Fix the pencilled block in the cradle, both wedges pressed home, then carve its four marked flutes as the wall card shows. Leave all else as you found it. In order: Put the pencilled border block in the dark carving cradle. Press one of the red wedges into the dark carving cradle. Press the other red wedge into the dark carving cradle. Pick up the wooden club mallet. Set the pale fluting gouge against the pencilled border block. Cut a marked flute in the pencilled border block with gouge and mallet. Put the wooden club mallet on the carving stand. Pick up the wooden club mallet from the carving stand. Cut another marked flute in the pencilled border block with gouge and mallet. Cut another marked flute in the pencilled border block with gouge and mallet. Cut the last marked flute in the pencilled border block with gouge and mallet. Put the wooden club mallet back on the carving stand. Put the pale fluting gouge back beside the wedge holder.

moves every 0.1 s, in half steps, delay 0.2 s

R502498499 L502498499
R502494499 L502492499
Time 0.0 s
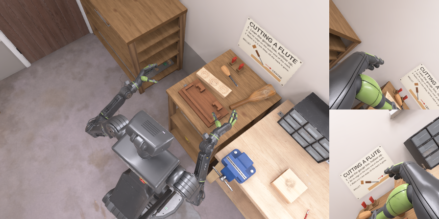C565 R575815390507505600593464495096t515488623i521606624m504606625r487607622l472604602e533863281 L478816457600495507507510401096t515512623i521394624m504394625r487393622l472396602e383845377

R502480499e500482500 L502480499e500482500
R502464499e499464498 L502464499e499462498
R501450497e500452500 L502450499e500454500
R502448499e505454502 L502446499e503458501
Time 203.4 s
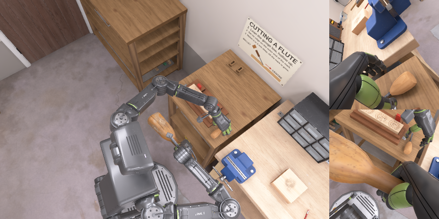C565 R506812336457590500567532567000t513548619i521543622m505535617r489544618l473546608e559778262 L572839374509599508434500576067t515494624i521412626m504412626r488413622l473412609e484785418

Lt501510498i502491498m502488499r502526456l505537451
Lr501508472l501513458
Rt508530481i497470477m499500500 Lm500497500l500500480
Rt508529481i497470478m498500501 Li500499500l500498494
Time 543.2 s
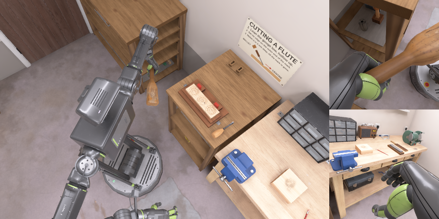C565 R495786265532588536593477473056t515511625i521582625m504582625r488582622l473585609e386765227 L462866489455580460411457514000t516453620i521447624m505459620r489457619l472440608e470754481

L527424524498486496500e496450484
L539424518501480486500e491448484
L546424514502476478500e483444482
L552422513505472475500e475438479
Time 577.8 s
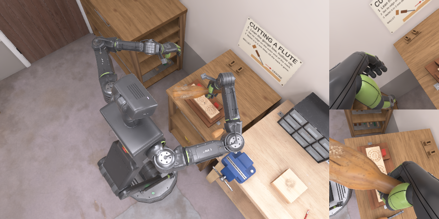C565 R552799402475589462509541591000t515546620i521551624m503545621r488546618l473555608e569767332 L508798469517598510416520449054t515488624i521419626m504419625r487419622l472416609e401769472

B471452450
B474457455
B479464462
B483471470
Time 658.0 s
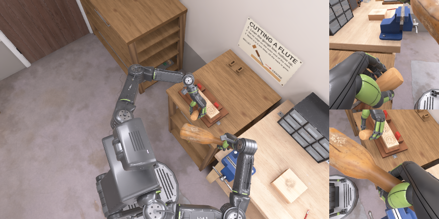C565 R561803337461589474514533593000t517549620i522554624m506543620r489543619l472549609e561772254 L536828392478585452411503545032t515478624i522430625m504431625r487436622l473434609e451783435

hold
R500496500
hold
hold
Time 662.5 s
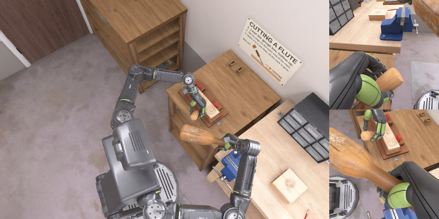C565 R564802336460588475509531595000t517548620i521554624m506543620r489543619l473549609e561772254 L536827392478584451411502545032t514478624i522430625m504431625r487435622l473434609e451784435

R501492497 L498504496500498500500
R498494496502500504500
hold
hold
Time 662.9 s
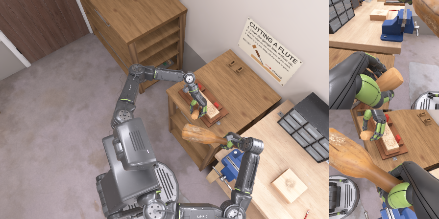C565 R566801337460588474508532595000t517548620i521554624m506543620r489543619l473549609e562771256 L537827393477583449410502543032t515478624i522430625m504431625r487436622l473434609e452783435

hold
hold
L499498498
R500494500 L500498500
R501494502
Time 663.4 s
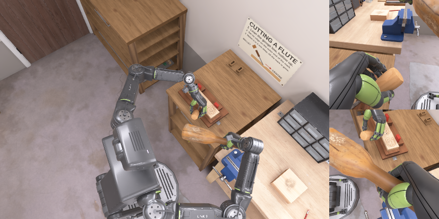C565 R565801337460588474508532594000t517548620i521554624m506543620r489543619l473549609e562771256 L537827393477583449410502543032t515478624i522430625m504431625r488436622l473434609e452783435

L497498499
hold
hold
L500498496
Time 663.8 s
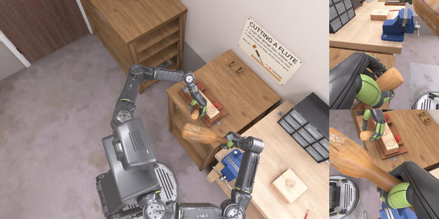C565 R566801338460588474508532594000t517548620i521554624m506543620r489543619l473549609e562771257 L537828394477583449410502543032t515478624i522430625m504431625r488436621l473434609e452783435

L501498493
hold
hold
hold
L499496494
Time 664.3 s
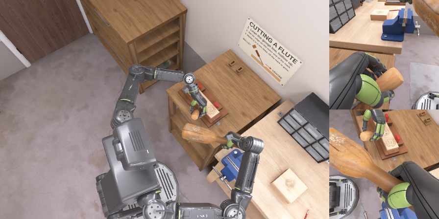C565 R566801338460588474508532594000t517548620i521554624m506543620r489543619l473549609e562771257 L537828393477583449410502543032t515478624i522430625m504431625r488436621l473434609e452783435

L501496493
hold
hold
hold
R521528543504516495500 L498498496
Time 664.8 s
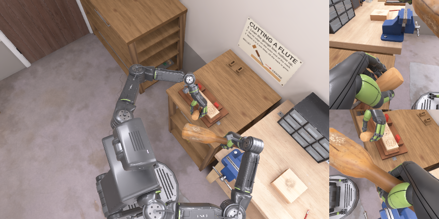C565 R566801338460588474508532594000t517548620i521554624m506543620r489543619l473549609e562771257 L537828392477583449410502543032t515478624i522430625m504431625r488436621l473434609e453783435

R544562590503532485500
R550578614503542480500
R534558593505536484500 L497500499
R487478480504494507500
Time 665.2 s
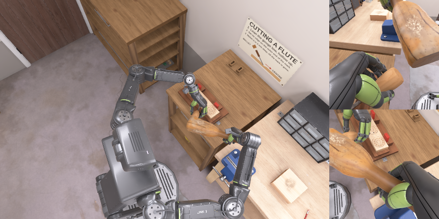C565 R572810350464591479524530592000t517548620i521554624m506543620r489543619l473549609e561772264 L537828392477583449410502543032t515478624i522430625m504431625r488436621l473434609e453783435

R448400365503452530500m499498498l501499500
R455406365504456528500t502533478i497472484e508478423 Le506502499
R477454435504478516500t503533479e503484471
R494486489l500501500e500496504
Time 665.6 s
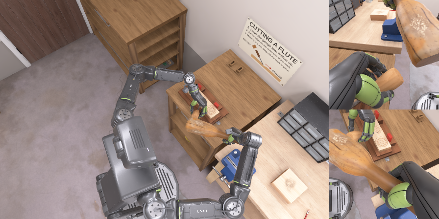C565 R569804341461589474511532594000t516548620i521554624m505542619r489543619l473549609e561772262 L537828393477583449410502543032t515478624i522430625m504431625r487436621l473434609e452783435

Re500502509 L502500508498500501500e506498499
L500500504e506500499
Rl501500500
hold
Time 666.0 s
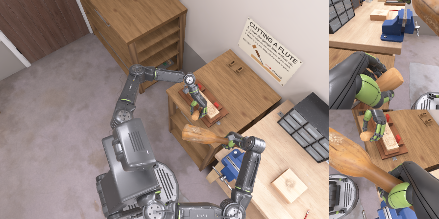C565 R567801338460588473506532595000t515549620i521554624m505541618r489543619l472549609e562770258 L538828392477582448410502543032t515478624i522430625m505431625r487436621l473434609e453783435

R498494492
hold
R498496496
hold
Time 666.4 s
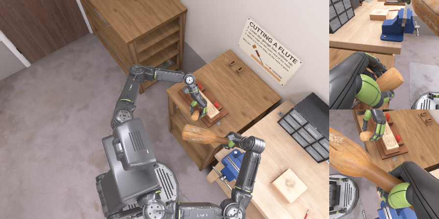C565 R567801337460588473506532595000t515549620i521554624m505541618r489543619l473549609e562770258 L537828392477583449410502543032t515478624i522430625m505431625r488436621l473434609e453783435

hold
hold
L499492498
L497490499
L497494499
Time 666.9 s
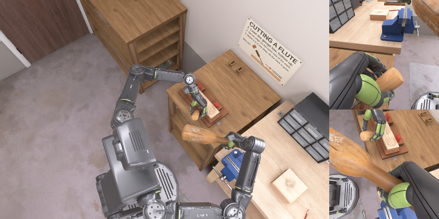C565 R567802337460588473506532595000t515549620i521554624m505541618r489543619l473549609e562770258 L537828392477583449410502543032t515478624i522430625m505431625r488436621l473434609e453783435

L498500496
L499502498
hold
hold
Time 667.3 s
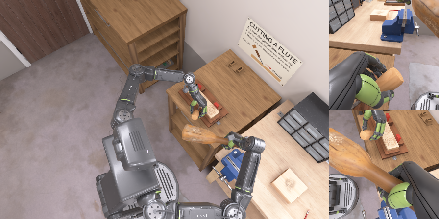C565 R567802337460588473506532595000t515549620i521554624m505541618r489543619l473549609e562770258 L537828392477583448410502543032t515478624i522430625m505431625r488436621l473434609e453783435

hold
R516526539504522495500 L498498496
R535556581505542484500 L497498495
R544572606505550479500t505531480i498471483 L498500496
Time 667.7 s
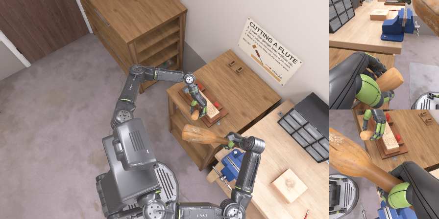C565 R567802338461588473507532595000t515549620i521554624m505541618r489543619l473549609e562770258 L537828393477583449410502543032t515478624i522430625m505431625r488436621l473434609e453783435

R534556588505538484500
R488480474503492510500m500499500
R448404366503452530500t505531481i498472484l502498499
R456408367503456526500i498470483l500499500
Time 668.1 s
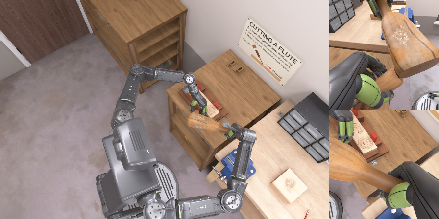C565 R574815356467593483534529590000t515549620i521553624m505541618r489543619l473550609e561774269 L537829394477583449410502543032t513478624i521430625m504431625r487435622l473434609e453783435

R477452435504478516500
hold
Rl500501500
hold
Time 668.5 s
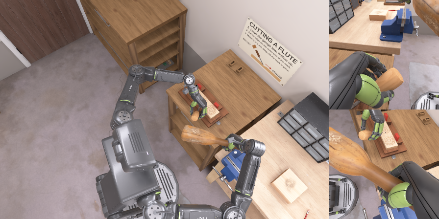C565 R567801335460588474508531595000t515550620i521555625m505541618r489543619l473549609e562772256 L537828391477583449410502543032t515478624i522430625m505431625r487436622l473434609e453783435

hold
Rl501500500
hold
R497492495 L497496495t505462486i498522493m500508498
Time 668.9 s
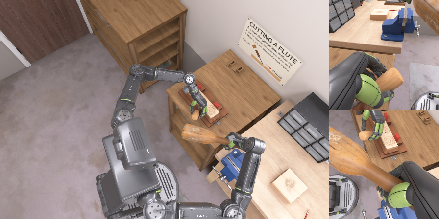C565 R567802337460588474508532594000t515550620i521555625m505541618r489543619l472549609e562772257 L537828393477583448410502543032t515478624i522430625m505431625r488436621l473434609e453783435

R497492495 L497496495
hold
hold
hold
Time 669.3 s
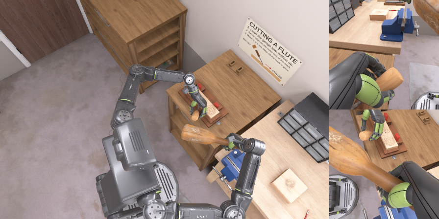C565 R567801336460588474508532594000t515550620i521555625m505541618r489543619l473549609e562771256 L537828392477583449410502543032t516477624i519429625m504431625r487436621l473434609e452783435

L503494496
L506490494
L506494494
L503500496
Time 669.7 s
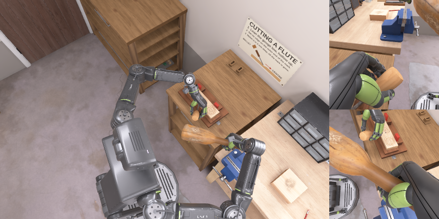C565 R567801336460588474508532594000t515550620i521555625m505541618r489543619l473549609e562771256 L537828392477583449410502543032t517477624i519429625m504431625r487437621l473434609e453783435

L501502497t502463486m500509498r501504499
hold
hold
hold
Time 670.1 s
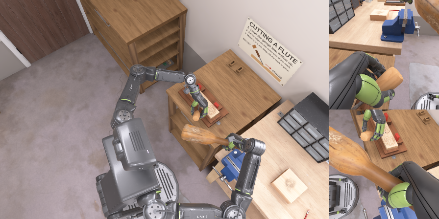C565 R567801336460588474508532594000t515550620i521555625m505541618r489543619l473549609e562771256 L538828392477583449410502543032t517477624i519429625m504431625r488437621l473434609e454784435

hold
Lt501463486i501523493m501509497r500503499
L498498501
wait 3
L496494497499504498500t500463486
